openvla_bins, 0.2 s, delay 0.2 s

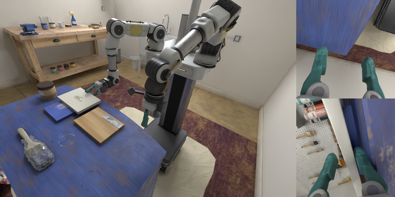R -350 -27 808, -59 53 -61, -1 75 66, 29. L 9 77 516, -11 84 54, 59 -38 72, 60. Camera 1357, 9 -81 -57

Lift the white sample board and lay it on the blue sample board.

133 124 134 128 128 128 103 128 128 128 128 128 128 213
